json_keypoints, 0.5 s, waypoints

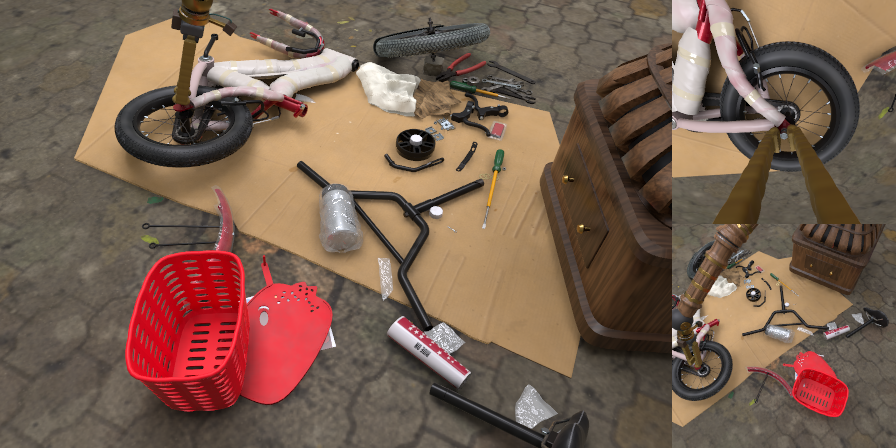R 1221 -341 182, 30 1 -95, -15 99 -4, 14. Camera 759 865 1033, 3 -67 -74, -100 -6 1
{"arm": {"points": [1185.0, -342.6, 296.0, 1223.9, -358.4, 182.2, 1218.7, -324.4, 180.9]}}

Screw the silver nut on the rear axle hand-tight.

{"arm": {"points": [1183.4, -341.6, 293.0, 1218.3, -355.8, 178.0, 1221.8, -324.9, 179.5]}}
